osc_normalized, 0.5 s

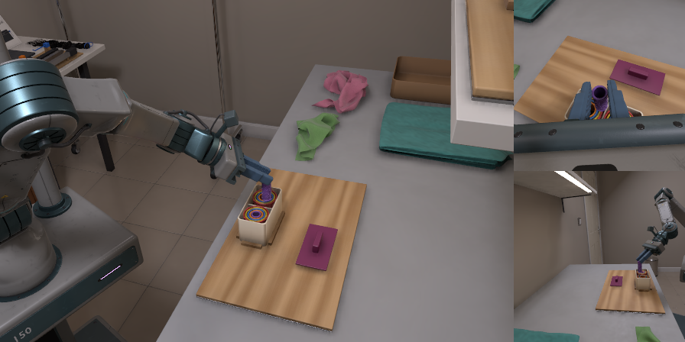R 343 454 158, 52 61 -60, 76 -65 0, 21. Camera 877 -156 761, -55 60 -59, 76 65 -4

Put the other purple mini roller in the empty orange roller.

[-0.102, 0.088, -0.015, 0.001, -0.001, -0.084, 0.73]
